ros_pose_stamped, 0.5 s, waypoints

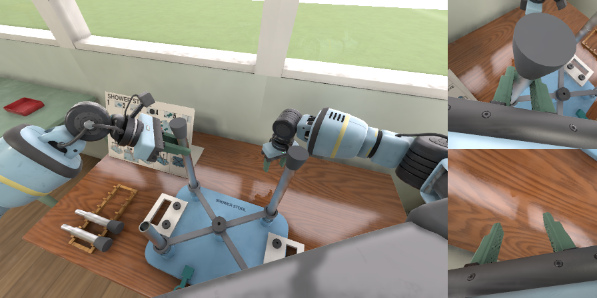R 518 -303 111, 0 -2 -100, -10 99 -2, 60. L 507 8 308, 6 -78 -63, -100 -8 0, 24. Base. Camera 169 -19 652, 66 -16 -74, -24 -97 0
right_pose: {position: {x: 0.5185, y: -0.3035, z: 0.1107}, orientation: {x: 0.052, y: -0.999, z: 0.009, w: 0.002}}
right_gripper: {position: 0.0596}
left_pose: {position: {x: 0.5072, y: 0.0080, z: 0.3082}, orientation: {x: 0.662, y: -0.612, z: 0.318, w: 0.293}}
left_gripper: {position: 0.0236}
base: {forward: 0.0000, left: 0.0000, turn_left: 0.000}

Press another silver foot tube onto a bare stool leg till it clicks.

right_pose: {position: {x: 0.5201, y: -0.3037, z: 0.1099}, orientation: {x: 0.052, y: -0.999, z: 0.009, w: 0.003}}
left_pose: {position: {x: 0.5073, y: 0.0075, z: 0.3074}, orientation: {x: 0.666, y: -0.614, z: 0.309, w: 0.291}}
left_gripper: {position: 0.0000}
